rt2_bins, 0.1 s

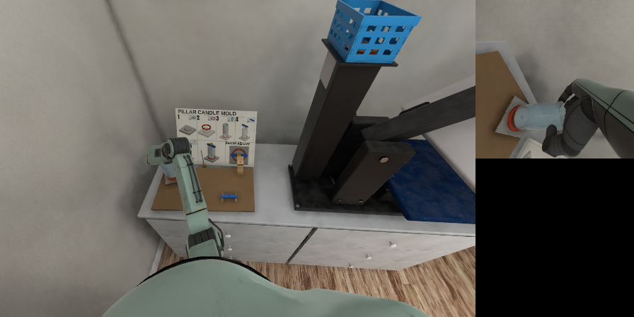R 767 8 142, 52 -24 -82, 41 91 0, 30, tips 22 26 130, 20 97 140, 8 54 75, -14 52 67. Base. Camera 100 -35 814, 59 -29 -75, -44 -90 0

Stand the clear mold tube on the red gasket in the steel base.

0 128 127 127 130 127 128 222 128 128 128 128 128 128 128 128 128 128 128 128 128 128 128
